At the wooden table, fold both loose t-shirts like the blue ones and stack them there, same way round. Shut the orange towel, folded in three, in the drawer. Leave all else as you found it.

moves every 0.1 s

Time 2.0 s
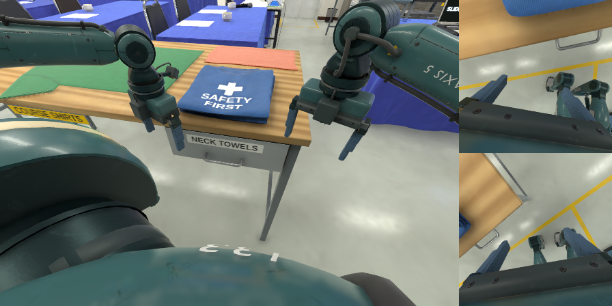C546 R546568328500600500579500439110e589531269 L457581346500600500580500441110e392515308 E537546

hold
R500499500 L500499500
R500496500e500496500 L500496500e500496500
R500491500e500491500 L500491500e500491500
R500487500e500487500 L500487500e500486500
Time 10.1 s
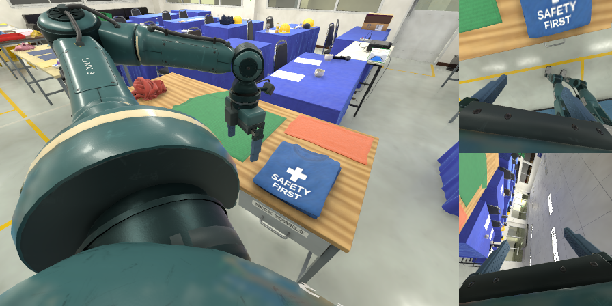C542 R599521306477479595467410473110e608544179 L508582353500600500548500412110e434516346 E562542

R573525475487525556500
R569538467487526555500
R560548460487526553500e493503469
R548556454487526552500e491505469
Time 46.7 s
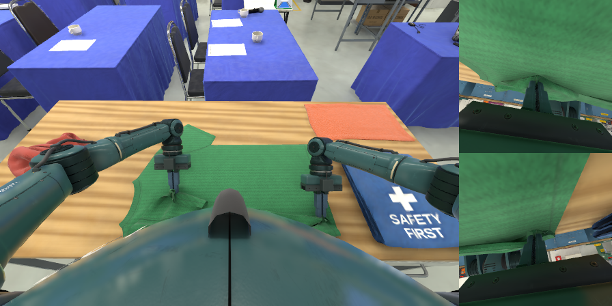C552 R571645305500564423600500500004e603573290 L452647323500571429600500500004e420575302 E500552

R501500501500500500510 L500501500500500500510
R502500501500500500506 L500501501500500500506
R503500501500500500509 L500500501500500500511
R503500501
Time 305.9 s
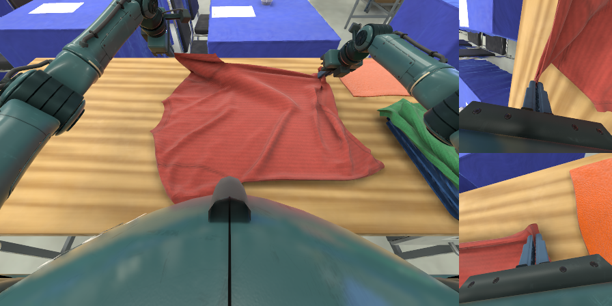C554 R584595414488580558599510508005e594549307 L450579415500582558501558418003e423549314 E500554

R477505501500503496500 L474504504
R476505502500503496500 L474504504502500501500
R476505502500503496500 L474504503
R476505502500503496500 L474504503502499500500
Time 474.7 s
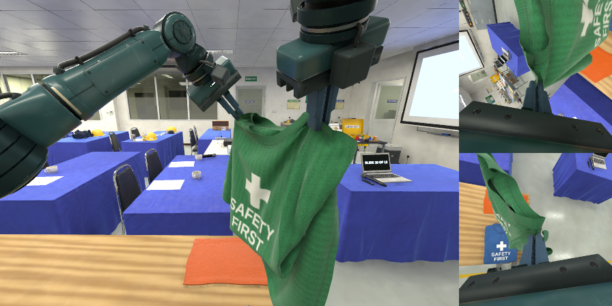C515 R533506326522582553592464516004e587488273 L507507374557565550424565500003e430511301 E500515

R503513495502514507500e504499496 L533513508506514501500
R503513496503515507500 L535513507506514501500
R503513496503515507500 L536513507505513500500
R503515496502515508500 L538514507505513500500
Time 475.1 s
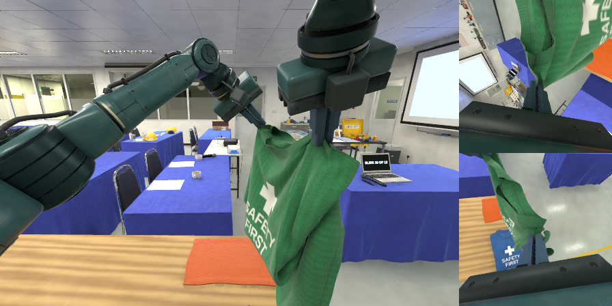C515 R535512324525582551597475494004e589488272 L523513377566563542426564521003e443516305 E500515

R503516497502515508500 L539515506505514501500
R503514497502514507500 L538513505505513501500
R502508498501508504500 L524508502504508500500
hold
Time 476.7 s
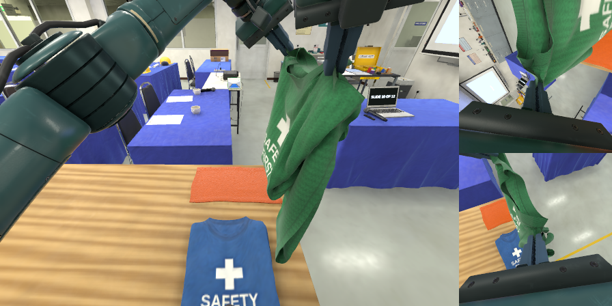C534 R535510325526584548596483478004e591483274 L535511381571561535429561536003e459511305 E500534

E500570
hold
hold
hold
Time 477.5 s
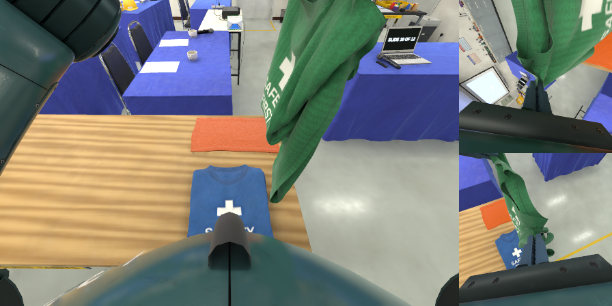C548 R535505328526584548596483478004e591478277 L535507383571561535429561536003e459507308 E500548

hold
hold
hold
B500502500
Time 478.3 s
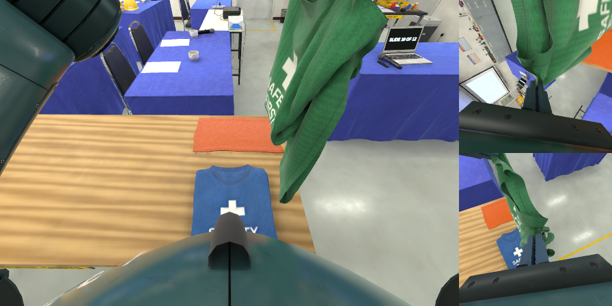C548 R535505328526584548596483478004e591478277 L535507383571561535429561536003e460507308 E500548

B500515500
B500517500
B501519500
B501521500
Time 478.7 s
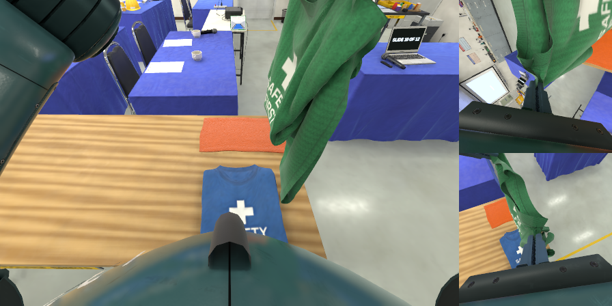C548 R535505328526584548596483478004e591478277 L535507383571561535429561536003e459507308 E500548

B500523500
B500525500
B501526500
B501528500
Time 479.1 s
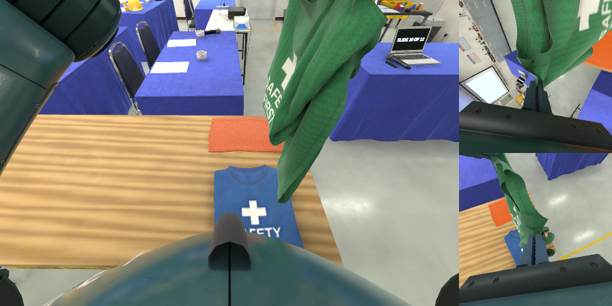C548 R535505328526584548596483478004e592478277 L535507383571561535429561536003e461507308 E500548

B501530500
R500500500 B501532499
B500534499
B500535500
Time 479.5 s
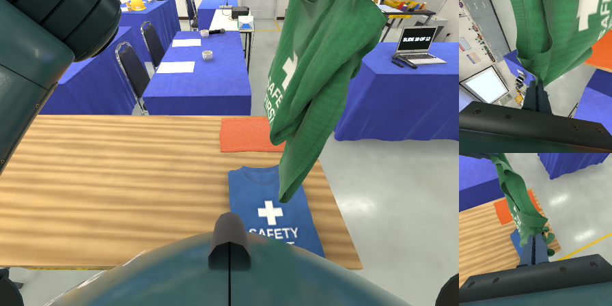C548 R536505328526584548596483478004e591478277 L535507383571561535429561536003e459507308 E500548

B501536500
B501536500
B501537500
B501538500
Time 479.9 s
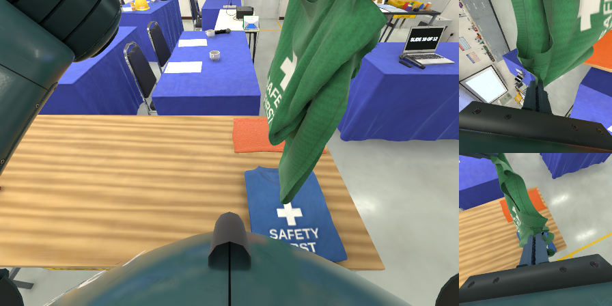C548 R536506328526584548596483478004e593478277 L535507383571561535429561536003e461507308 E500548

B501539500
B500540500
B500540500
B501540500
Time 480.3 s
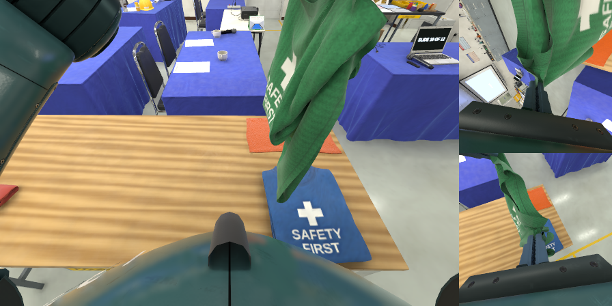C548 R536505328526584548596483478004e591478277 L535507383571561535429561536003e459507308 E500548

B501540500
B501539500
B501539500
B501539500
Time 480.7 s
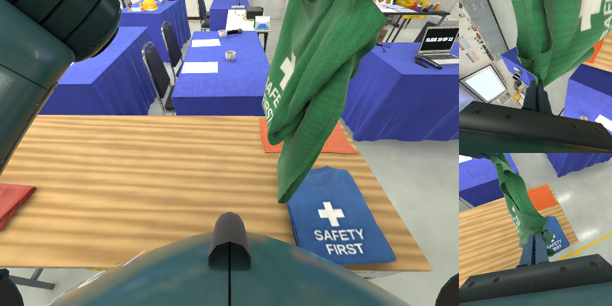C548 R536505328526584548596483478004e593478277 L535507383571561535429561536003e461507308 E500548

B501538499
B501537499
B501536500
B500535500
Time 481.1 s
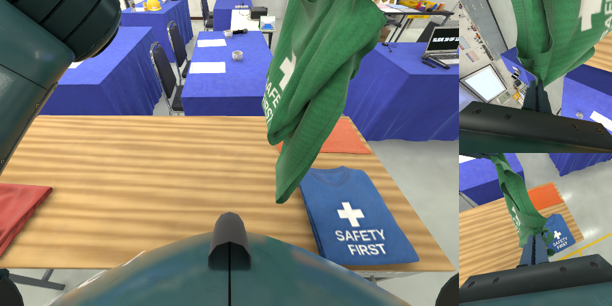C548 R536505328526584548596483478004e593478277 L535507383571561535429561536003e461507308 E500548

B500534500
B501533500
B501531500
B501529500
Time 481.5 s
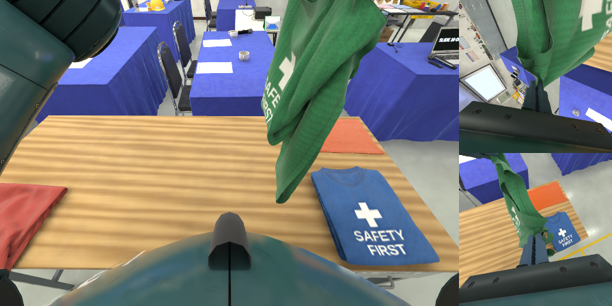C548 R536505328526584548596483478004e592478277 L535507383571561535429561536003e461507308 E500548

B500528500
B500526500
B501524500
B501522500
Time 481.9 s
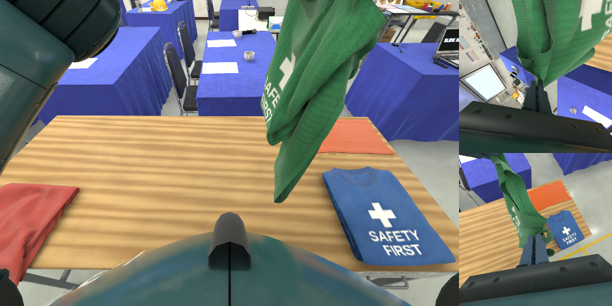C548 R536505328526584548596483478004e592478277 L536507383571561535429561536003e461507308 E500548

B500520500
B500517500
L500499499500500500500 B500515500
L501500500 B500513500
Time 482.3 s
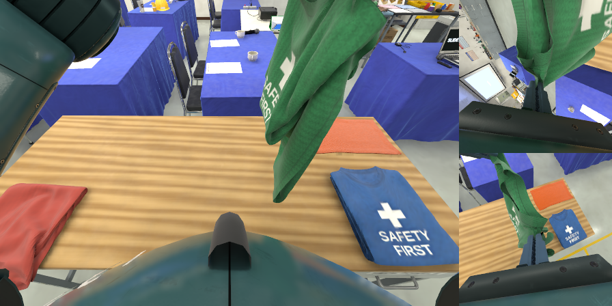C548 R536505328526584548596483478004e591478277 L535507384571561535429561535003e460507308 E500548

B501511500
B501508500
B500505500
B500503500
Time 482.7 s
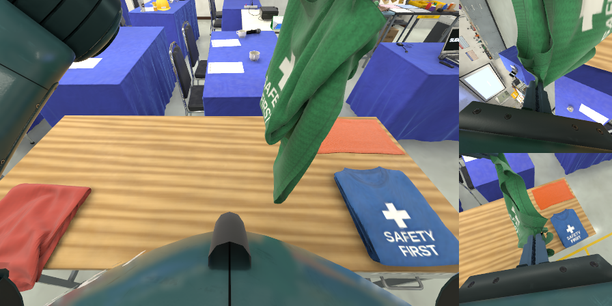C548 R536505328526584548596483478004e591478277 L536507383571561535429561535003e460507308 E500548

hold
hold
hold
hold
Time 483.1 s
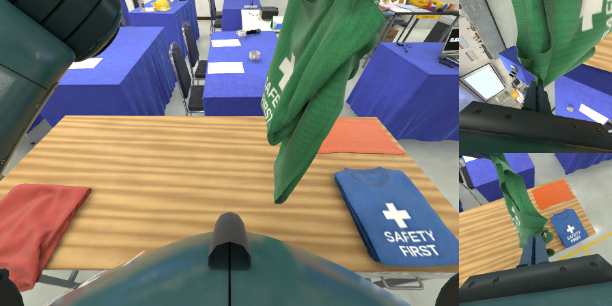C548 R536505328526584548596483478004e591478277 L536507383571561535429561535003e459507308 E500548

hold
hold
hold
hold
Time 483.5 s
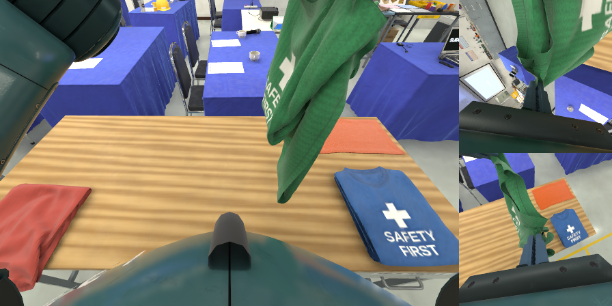C548 R536505328526584548596483478004e591478277 L536507383571561535429561535003e460507308 E500548

hold
hold
hold
hold
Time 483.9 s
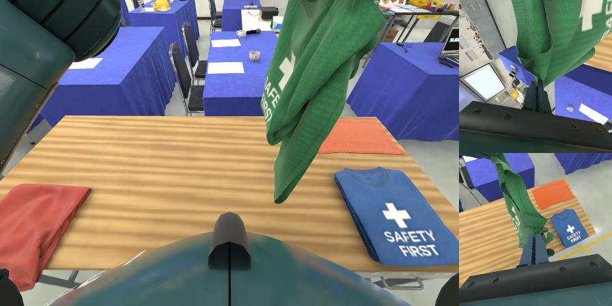C548 R536505328526584548596483478004e591478277 L536507384571561535429561535003e460507308 E500548

hold
hold
hold
hold
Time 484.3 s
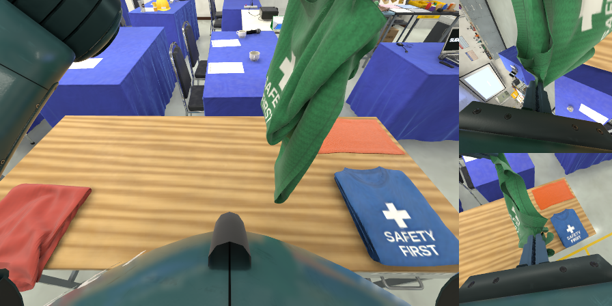C548 R536505328526584548596483478004e591478277 L535507384571561535429561535003e460507308 E500548

hold
hold
hold
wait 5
R500501500 L500501500
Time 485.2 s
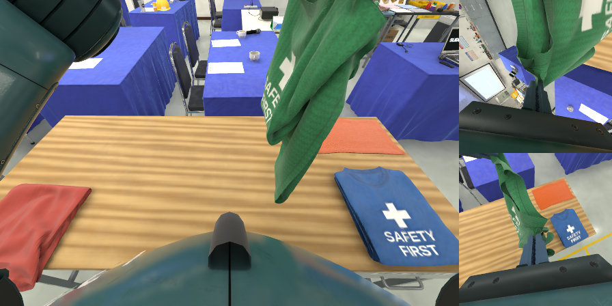C548 R536505328526584548596483478004e591478277 L535507384571561535429561535003e460507308 E500548

R500504500e500504500 L500504500e500504500
R500509500e500509500 L500509500e501509500
R500514500e500515500 L500514500e501514499
R500519500e500519500 L500519500e500519500
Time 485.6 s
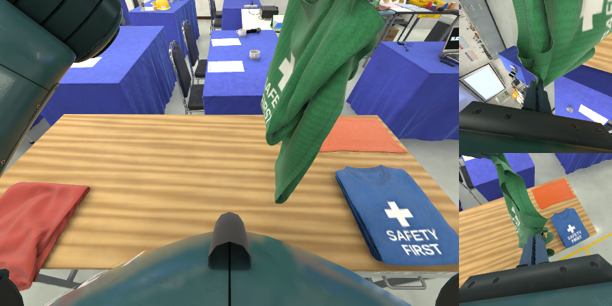C548 R536506328526584548596483478004e591478277 L536507384571562535429561535003e459507308 E500548

R500523500e501521500 L500523500e497523502
R500525500e501522501 L500526500e494525504
R500523500e501521501 L499523500e496523502
R500520500e500520500 L500520500e500521500
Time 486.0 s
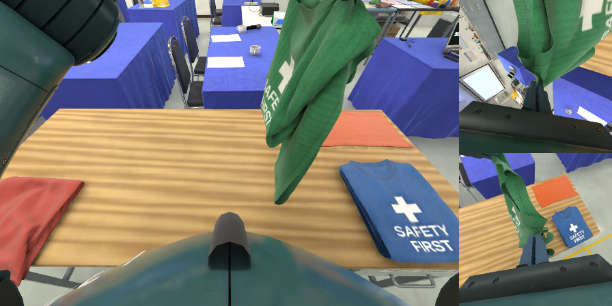C548 R536507328526584548596483478004e591479278 L536509384571561535429561535003e458508309 E500548

R500519499e500520500 L500519499e500520500
R500520499e500520500 L500521499e499520500
R500521500e500521500 L500521500e499521500
R500521500e500521500 L500521500e500521500
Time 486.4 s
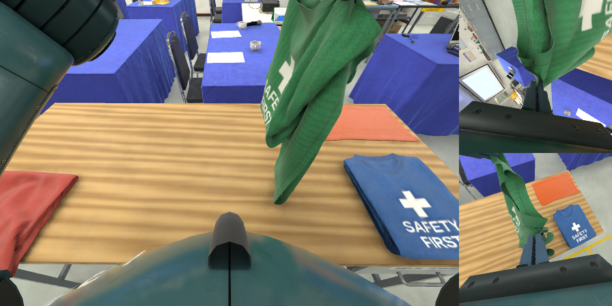C548 R536507328526584548596483478004e591479278 L536509384571561535429561535003e458508309 E500548

R500521500e500521500 L500522500e500522500
R500519500e500520499 L500520500e501520499
R500519500e500520500 L500519500e501520499
R500520499e500520500 L500519500e500520500
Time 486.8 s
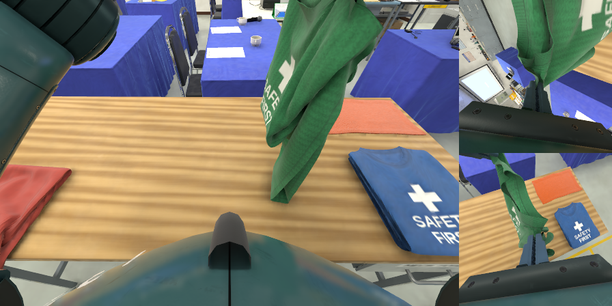C548 R536507328526584548596483478004e591479278 L536509384571561535429561536003e458508309 E500548

R500520500e500520500 L500520500e499520500
R500519500e500520500 L500520500e500520500
R500519500e500520500 L500519500e500520500
R500519500e500519500 L500519500e500520500
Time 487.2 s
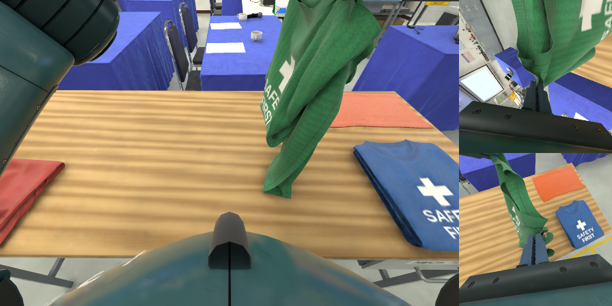C548 R536507328526584548596483478004e591479278 L536509384571561535429561535003e458508309 E500548

R500519500e500519500 L500519500e500520500
R500519500e500519499 L500519499e500519500
R500517500e499519499 L500517499e502518498
R500513499e498518499 L500513500e507514496
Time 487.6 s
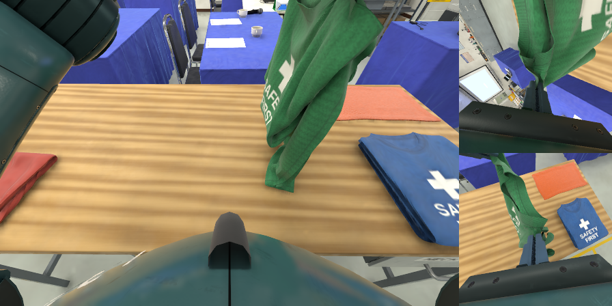C548 R536507328526584548596483478004e591480277 L536508383571561535429561535003e458509309 E500548

R500508499e499512499 L500508500e506509497
L500503500
hold
hold
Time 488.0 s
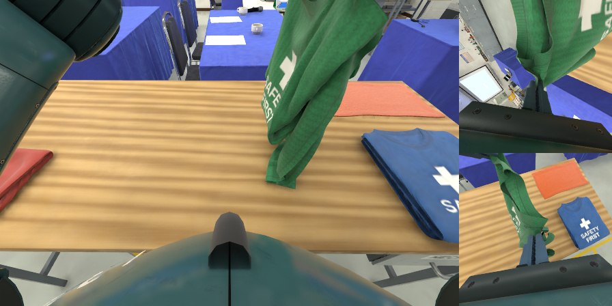C548 R536505328526584548596483478004e591478277 L536507383571561535429561535003e460507308 E500548

hold
hold
hold
hold
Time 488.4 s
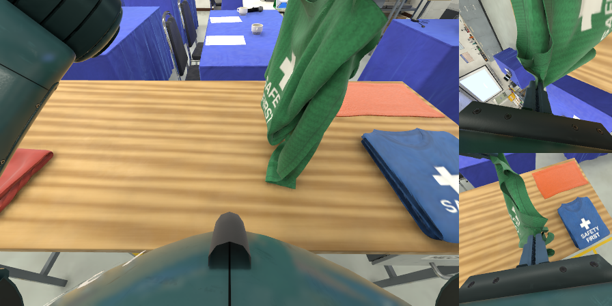C548 R536505328526584548596483478004e591478277 L535507384571561535429561535003e460507308 E500548

hold
hold
R493510500499500500500 L494509500499499501500
R487519500498501499500 L487519500498499502500
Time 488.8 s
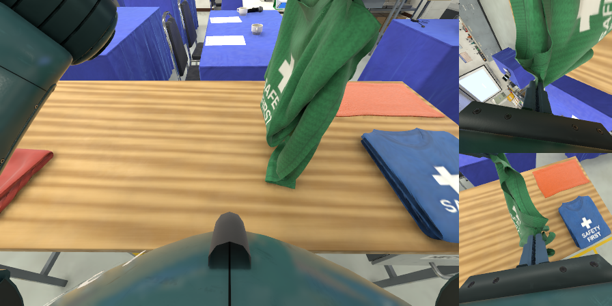C548 R534508328526584547596483478004e590479278 L534509384570563535428561534003e457508309 E500548

R484523501497501498500 L483524501498499501500
R485522500497501499500 L484523500498499501500
R485522499497500499500 L486522500497498502500
R485523499497500499500 L486522500497498502500
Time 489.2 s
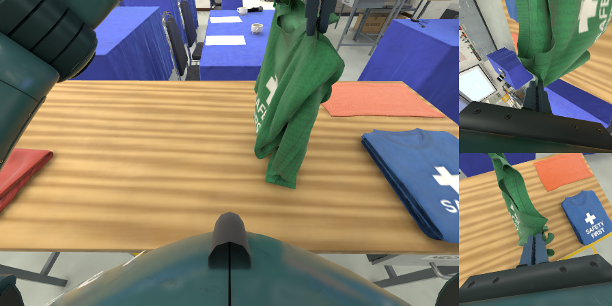C548 R527518328528586543595479478004e584479283 L527519384568565534426561530003e446515313 E500548

R485522500498501499500e487501509 L485523500498499502500
R485522500498501499500e486501508 L484523500498499502500
R485522500497500499500e486502509 L485522500497498502500e483508501
R485522500497500499500 L485522501497498502500
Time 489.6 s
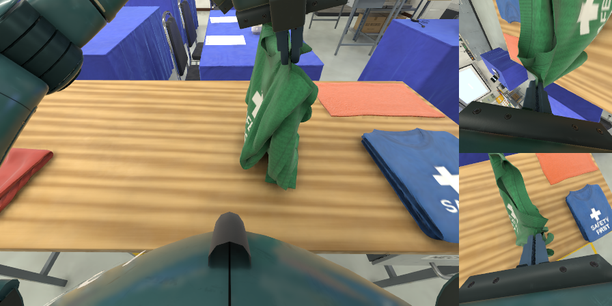C548 R520528328530587540595477479004e578480287 L520529384565568534424560526003e438520314 E500548

R485522500497501500500 L485522501498499502500
R485522500498501500500 L485523500498499502500
R485522500498501499500 L485522500497498502500
R485522500497500499500 L485522500497498502500
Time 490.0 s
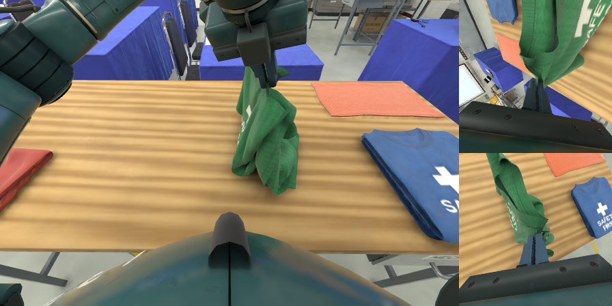C548 R514538328532588536594475478004e571482292 L514539384562571533422558522003e431525315 E500548

R485522500497500499500 L485522500498499502500
R486522500497501499500 L485522501498499502500
R485521500498501499500 L485523501497498502500
R485522500498500499500e481506508 L485522500497498502500
